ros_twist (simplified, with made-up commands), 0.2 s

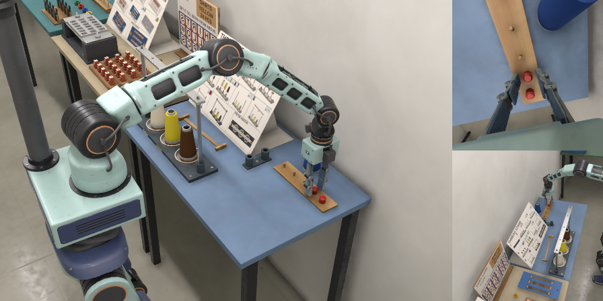R 660 -64 35, 0 0 -100, 100 6 0, 38. Base. Camera -187 -1024 1151, 38 69 -62, 87 -49 0

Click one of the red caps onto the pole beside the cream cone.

twist: {linear: {x: 0.001, y: 0.002, z: 0.000}, angular: {x: 0.00, y: 0.00, z: 0.00}}
gripper: {position: 0.000}
cmd_vel: {linear: {x: 0.000, y: 0.000}, angular: {z: 0.00}}
